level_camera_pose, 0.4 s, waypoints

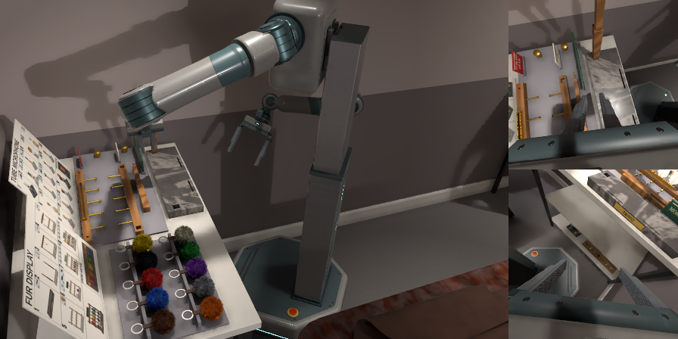R 1 1013 1659, -41 80 -44, -84 -14 52, 128. L -365 896 1499, -5 92 39, 95 -7 29, 29. Base. Camera 1828, 3 54 84, 100 -5 0
R500753665459580456416486552128 L409724625495592539595493529029 B500500500

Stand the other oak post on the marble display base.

L403736607509598480594498535029
